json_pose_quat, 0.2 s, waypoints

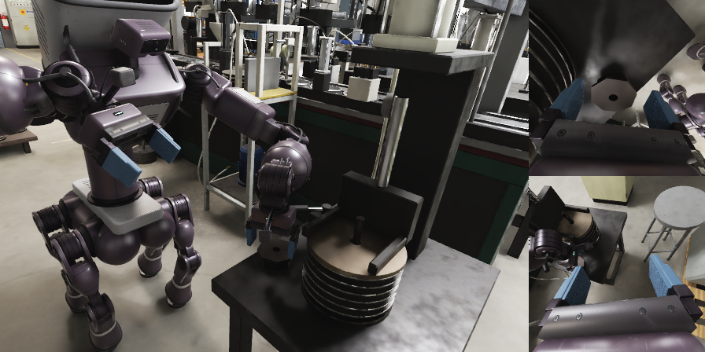R 722 -186 357, 74 34 -58, 42 -91 0, 93. L 767 78 85, 0 2 -100, -93 -38 -1, 94. Camera 1183 -415 573, -61 66 -43, 72 70 6
{"right": {"position": [0.722, -0.186, 0.357], "rotation": [0.097, -0.868, -0.190, -0.448], "gripper": 0.093}, "left": {"position": [0.767, 0.078, 0.085], "rotation": [0.006, -0.829, 0.559, 0.004], "gripper": 0.094}}

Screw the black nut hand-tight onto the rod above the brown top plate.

{"right": {"position": [0.721, -0.186, 0.358], "rotation": [0.097, -0.868, -0.190, -0.449]}, "left": {"position": [0.767, 0.078, 0.082], "rotation": [0.006, -0.831, 0.557, 0.002]}}
